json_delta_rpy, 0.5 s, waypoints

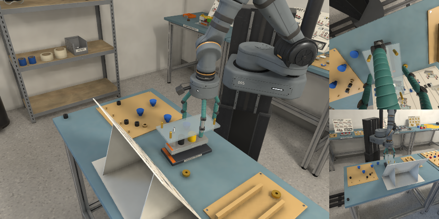R 301 -138 110, 0 0 -100, 19 98 0, 116. Base. Camera 1089 20 678, -79 -30 -54, -37 93 2

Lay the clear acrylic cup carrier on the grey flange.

{"arm": {"position": {"x": -0.1, "y": 0.1, "z": -3.8}, "rotation": {"roll": -0.1, "pitch": -0.1, "yaw": 0.0}, "grip": 1.00}}
